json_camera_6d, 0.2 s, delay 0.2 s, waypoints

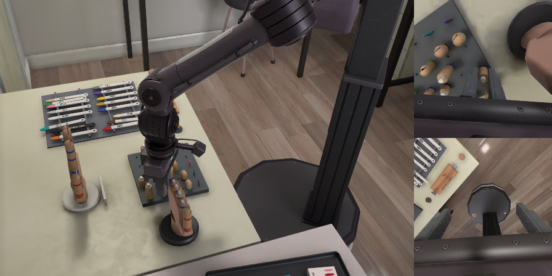R -48 -508 1315, -3 75 66, 37 -60 71, 110. L -106 121 1088, -3 75 66, -25 63 -73, 15. Base. Camera 1626, 3 -75 -66
{"right": {"position": [-0.048, -0.508, 1.315], "rotation": [-0.928, -0.265, 0.263, 0.372, -0.603, 0.705], "gripper": 0.110}, "left": {"position": [-0.106, 0.121, 1.088], "rotation": [0.967, 0.186, -0.175, -0.254, 0.630, -0.734], "gripper": 0.015}, "base": [0.000, 0.000, 0.000]}

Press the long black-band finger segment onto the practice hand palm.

{"right": {"position": [-0.048, -0.508, 1.315], "rotation": [-0.928, -0.266, 0.262, 0.372, -0.602, 0.706], "gripper": 0.110}, "left": {"position": [-0.105, 0.105, 1.075], "rotation": [0.963, 0.194, -0.186, -0.268, 0.626, -0.732], "gripper": 0.000}, "base": [0.000, 0.000, 0.001]}
